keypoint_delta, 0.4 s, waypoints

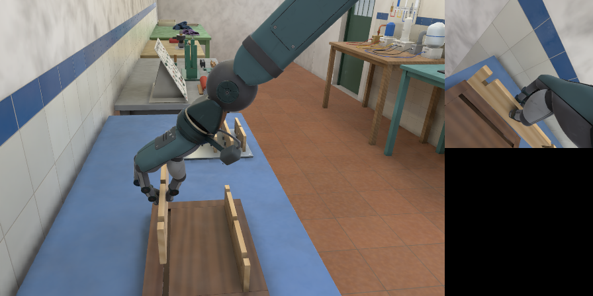R -100 331 528, -3 97 24, -99 0 -11, 5, tips 15 35 124, 22 55 125, 3 56 125. Base. Camera 507, 1 41 91, 100 -2 0

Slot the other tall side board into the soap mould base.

R499555518492499501501499503t501517494i499489495m501494497 B499500500
